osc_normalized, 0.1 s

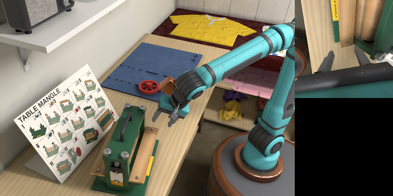R 518 367 153, 42 -4 -91, 87 30 39, 59. Base. Camera 299 1205 934, 25 -75 -61, -94 -33 1

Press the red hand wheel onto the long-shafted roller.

[0.030, -0.149, -0.005, -0.068, -0.021, 0.059, -0.04, 0.000, 0.000, 0.000]
